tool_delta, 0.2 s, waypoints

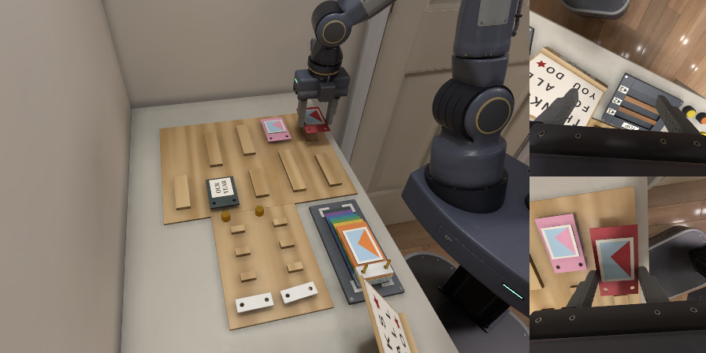R 133 495 695, -1 100 0, 98 1 19, 57. L 307 354 61, 0 100 0, 56 0 -83, 110. Base. Camera 551, 2 70 71, 100 -3 0

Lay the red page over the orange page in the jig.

R453499481500500500495 L500500500500500500500 B500500500
